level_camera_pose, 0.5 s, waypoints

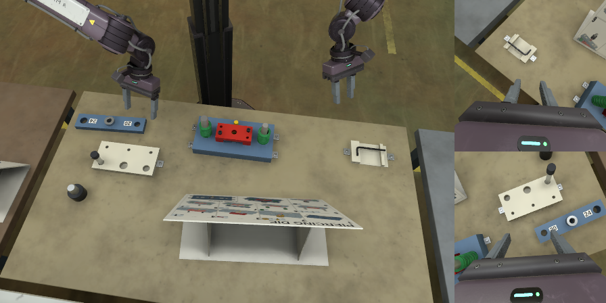R -277 782 559, -17 91 -38, -91 1 41, 84. L 353 748 582, 22 86 -46, -90 0 -43, 40. Base. Camera 902, 0 89 47, 100 1 0
R431695390483591462409501541084 L588687396522586454410500457040 B500500500

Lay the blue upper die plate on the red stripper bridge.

R409701393467593481451500587084
